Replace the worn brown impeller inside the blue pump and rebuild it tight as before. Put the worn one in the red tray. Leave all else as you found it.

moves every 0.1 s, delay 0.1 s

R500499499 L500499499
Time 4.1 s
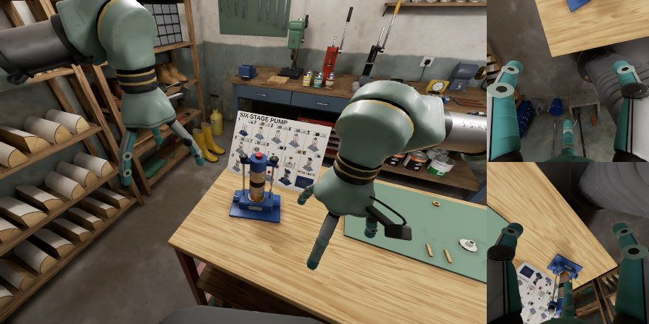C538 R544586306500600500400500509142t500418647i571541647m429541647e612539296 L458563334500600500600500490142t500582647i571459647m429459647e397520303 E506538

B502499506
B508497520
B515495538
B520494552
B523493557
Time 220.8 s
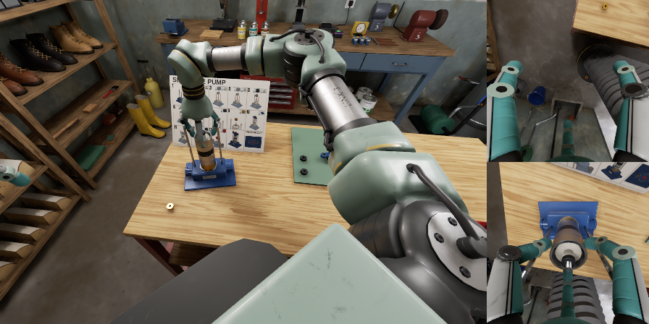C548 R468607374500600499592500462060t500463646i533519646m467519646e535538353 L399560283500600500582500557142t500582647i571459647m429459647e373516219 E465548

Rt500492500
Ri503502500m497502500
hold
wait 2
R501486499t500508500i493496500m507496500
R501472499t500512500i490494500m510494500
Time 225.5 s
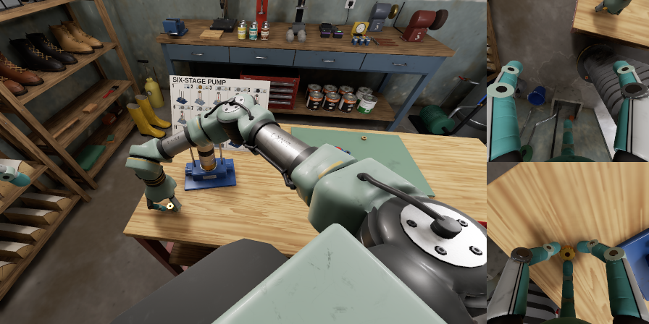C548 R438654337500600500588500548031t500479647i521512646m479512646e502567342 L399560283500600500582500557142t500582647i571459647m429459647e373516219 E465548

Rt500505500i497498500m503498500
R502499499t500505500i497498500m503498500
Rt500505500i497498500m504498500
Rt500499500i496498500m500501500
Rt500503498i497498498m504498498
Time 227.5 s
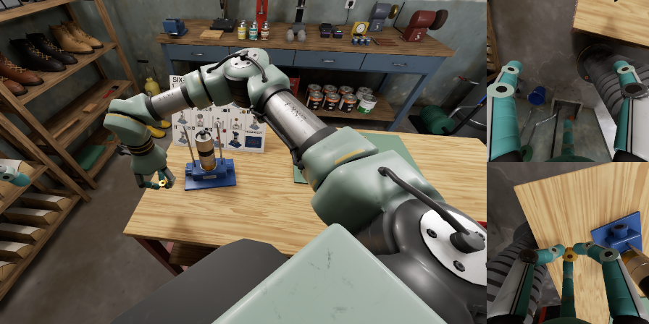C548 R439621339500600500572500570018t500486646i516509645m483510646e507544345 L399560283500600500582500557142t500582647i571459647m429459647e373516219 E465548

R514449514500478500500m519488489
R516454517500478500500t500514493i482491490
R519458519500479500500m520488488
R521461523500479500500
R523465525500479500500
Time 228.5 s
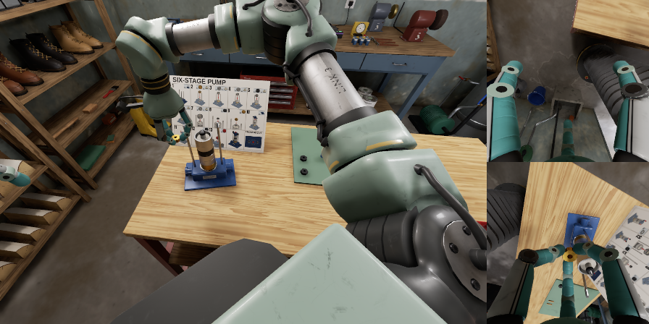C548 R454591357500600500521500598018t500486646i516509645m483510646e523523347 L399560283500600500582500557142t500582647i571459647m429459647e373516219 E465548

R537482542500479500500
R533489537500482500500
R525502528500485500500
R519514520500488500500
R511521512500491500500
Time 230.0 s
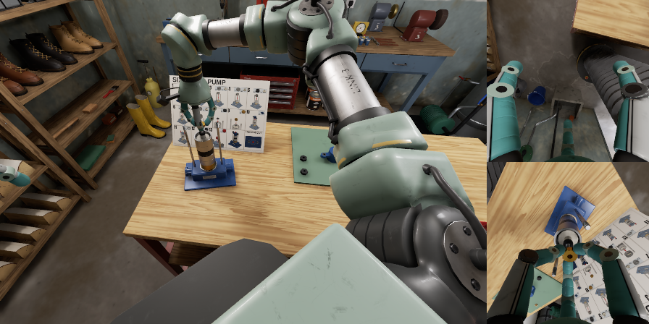C548 R469594374500600500487500599018t500486646i516509645m483510646e534525350 L399560283500600500582500557142t500582647i571459647m429459647e373516219 E465548

R499499494
hold
R500500496
R501502498
R501504498
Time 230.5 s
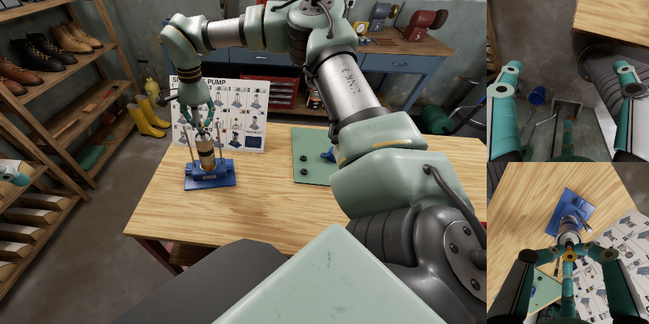C548 R468595373500600500487500599018t500486646i516510645m483509646e535525350 L399560283500600500582500557142t500582647i571459647m429459647e373516219 E465548

R501505499
R501504499
hold
R501501499
hold
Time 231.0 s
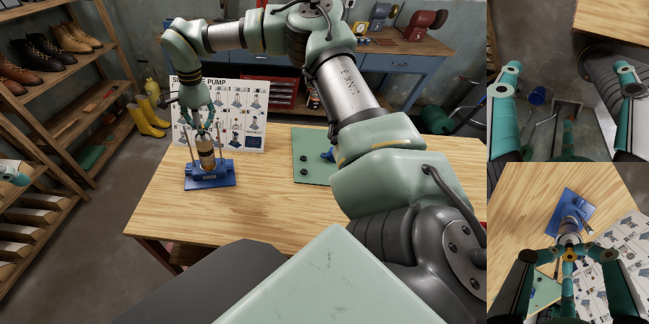C548 R468596373500600500487500599018t500486646i515510645m483509646e534526350 L399560283500600500582500557142t500582647i571459647m429459647e373516219 E465548

hold
hold
hold
Rt499513493m521489488
R500499498500504500500
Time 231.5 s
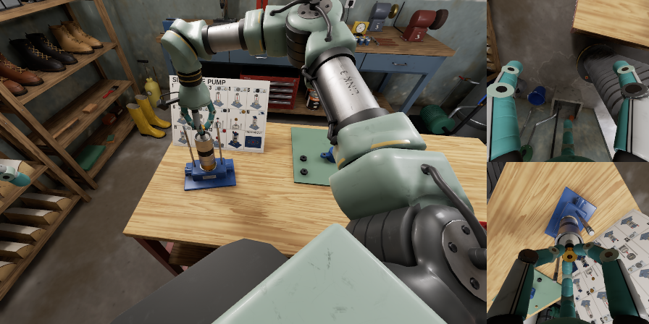C548 R468597373500600500487500599018t500486646i515510645m482509646e534526350 L399560283500600500582500557142t500582647i571459647m429459647e373516219 E465548

R499499499500524500500
R498500499500548500500
R498499500500567500500t499513493i484490490
R498499501500576500500
R498498502500580500500
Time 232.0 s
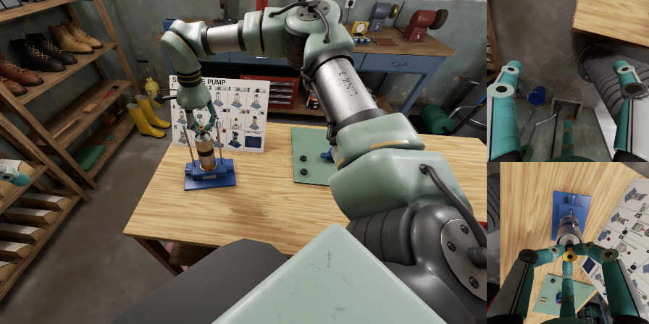C548 R468597373500600500536500593018t500486646i516509645m483510646e534527350 L399560283500600500582500557142t500582647i571459647m429459647e373516219 E465548

R498498502501581500500
R499498502501582500500t499513494i482493491
R500498503501582500500t499513494
R501498503501582500500t499513494
R502498503500582500500t499513493
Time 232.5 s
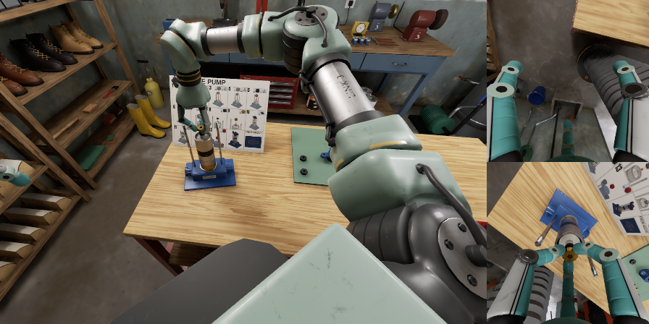C548 R467597375500600499599500511018t500487646i516509645m483510646e533529351 L399560283500600500582500557142t500582647i571459647m429459647e373516219 E465548

R502498503500582500500
R503498502501582500500
R504498501501582500500
R504498501501582500500t499512493i481492490m520486487
R505498500500582500500t499512494
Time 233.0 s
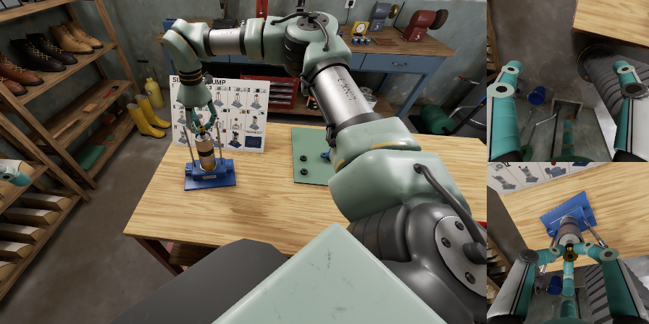C548 R468597376500600500555500416018t500487646i516509646m483511646e534532351 L399560283500600500582500557142t500582647i571459647m429459647e373516219 E465548

R505498499500582500500
R505498498500582500500
R504498497500582500500
R504498496500582500500e499513503
R503498496500582500500t499513493i482493490
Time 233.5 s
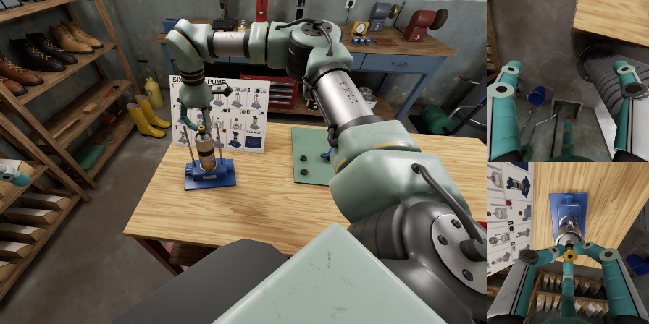C548 R469597375499600500450500413018t500487646i516509646m483510646e537535352 L399560283500600500582500557142t500582647i571459647m429459647e373516219 E465548

R502498495500582500500t499513493
R502498495500582500500t499513493
R501497495500582500500t499513493
R500497495500578500500t499513493
R500497496500557500500t499513493
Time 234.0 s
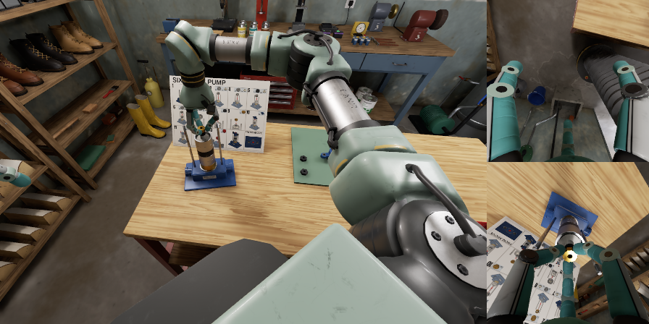C548 R470598374500600500400500505018t500487646i516509645m483510646e538540353 L399560282500600500582500557142t500582647i571459647m429459647e373516219 E465548

R500497497500534500500t499513493
Rt499512493
Rt499513493
Rt499513493
Rt499513494
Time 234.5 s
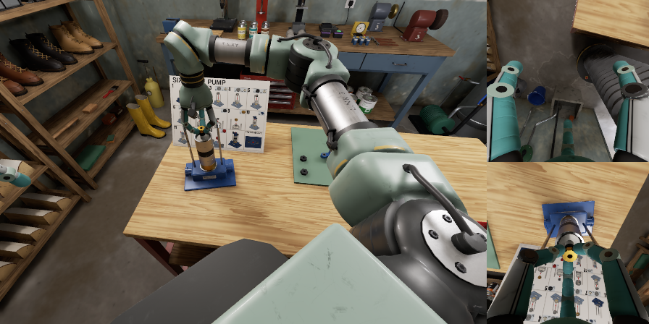C548 R469598373500600500410500544018t500486646i516509645m483510646e537542353 L399560282500600500582500557142t500582647i571459647m429459647e373516219 E465548

Rt499510495i486495493m516490491
R499496500t500503498i495498498m506496497
R498494501500496500500t500499500i501500500m499500500
R497493502500476500500t500498500i502501500m498501500
R498492501500453500500t500498500i502502500m497502500
R499495500500434500500t500499499i502502500
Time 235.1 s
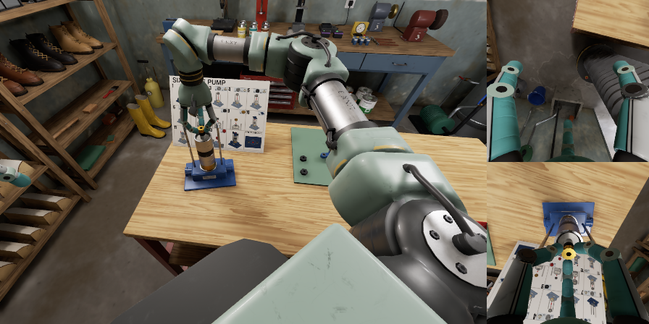C548 R469596374500600500406500533023t500482647i518509646m481510646e536541353 L399560282500600500582500557142t500582647i571459647m429459647e373516219 E465548

R500497500500425500500i500501500m500501500
R501499500500422500500i499500500m502499500
R501499499500421500500m502499500
R501499498500420500500i499499500
R501499498500420500500
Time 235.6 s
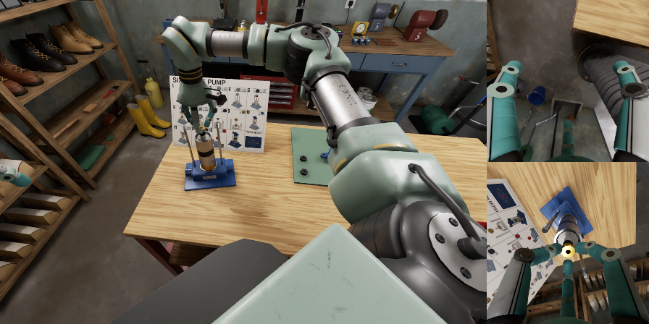C548 R468596375500600500421500438024t500481646i518510646m482511646e536536352 L399560283500600500582500557142t500582647i571459647m429459647e373516219 E465548

R501499499500420500500t500497500i501500500
R501498499500420500500
R501499499500421500500
R501498499500421500500m499500500
R501498499500420500500t500499500
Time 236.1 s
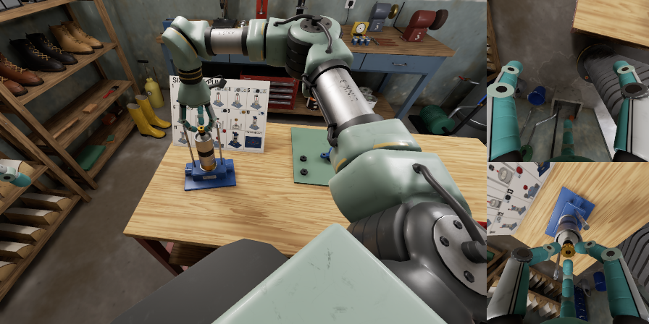C548 R468596374500600500517500401026t500479646i519510646m482511646e536533352 L399560283500600500582500557142t500582647i571459647m429459647e373516219 E465548

R501499499500420500500
R501499499500420500500i501501501
R501498499500420500500
R501498499500420500500
R501499499500420500500
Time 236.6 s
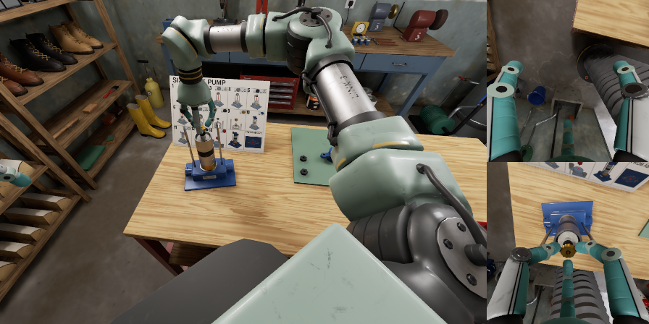C548 R468596375500600500595500468028t500478646i519511647m481511646e535530351 L399560283500600500582500557142t500582647i571459647m429459647e373516219 E465548

R501499499499420500500
R501499499499420500500
R501498499500421500500
R501499498500421501500
R501499498500420501500
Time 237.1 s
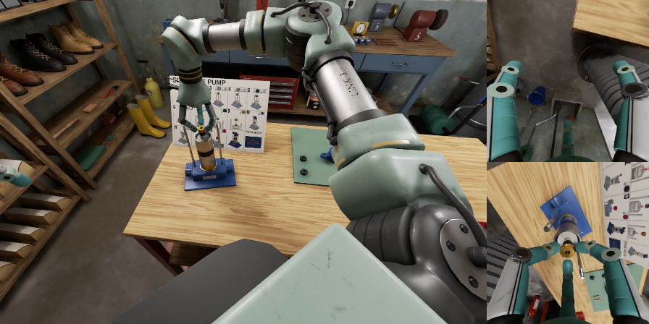C548 R468596375500600500573500568028t500478646i520511647m481511646e535528350 L399560283500600500582500557142t500582647i571459647m429459647e373516219 E465548

R501499499500420500500
R501500499500420500500
R501502499500424500500
R501502499500444500500
hold
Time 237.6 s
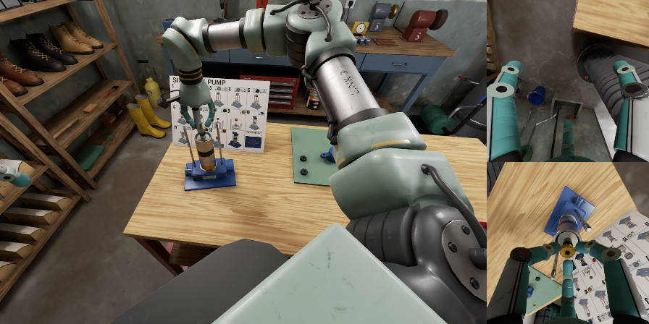C548 R468596374500600500476500597028t500478646i520511647m481511646e534526350 L399560283500600500582500557142t500582647i571459647m429459647e373516219 E465548

R501500499500486500500
R501499499
hold
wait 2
R501500499t500503501i496498500m503499501
Rt500504501i495497500m504498501
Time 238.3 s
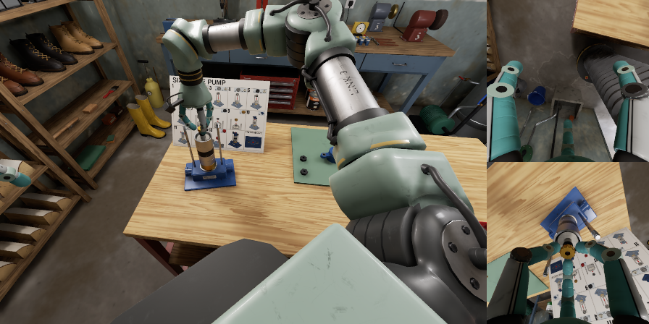C548 R468597375500600500458500591028t500478646i520511647m481511646e534526350 L399560283500600500582500557142t500582647i571459647m429459647e373516219 E465548

R501501499t500504500m504498500
Rt500500499i495497500m505497500
R501500499t500505498i495497498m505497498
R501500499500504500500t500511495i488493493m512493493
R501500498500524500500t500517493i481489488m519489488
R501499499500547500500t500518492i480489487m521488487
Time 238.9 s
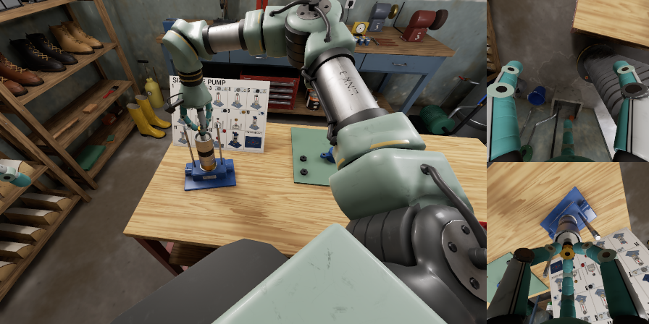C548 R468597375500600500459500591020t500481646i515509647m484509647e534527350 L399560283500600500582500557142t500582647i571459647m429459647e373516219 E465548

R501499499500566500500t500517492m520488488
R501498499500575500500i479490488
R501498499500579500500i479491488m519486488
R501498499500580500500i479492488
R501498499500580500500
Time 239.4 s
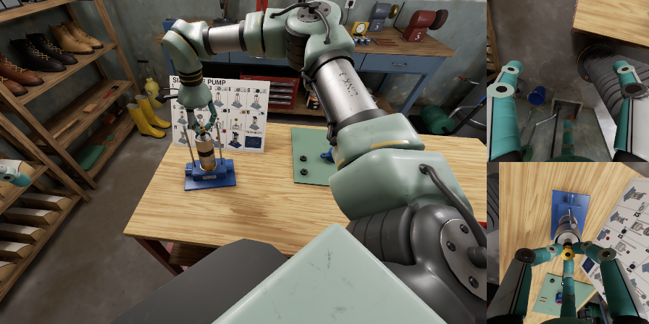C548 R468597374500600500536500593018t500483646i515507646m486510646e534528350 L399560283500600500582500557142t500582647i571459647m429459647e373516219 E465548

R501498499500580500500
R501498499501580500500t500515493i478492488m518485488
R501498498501580500500
R501498498501580500500
R501498498500580500500
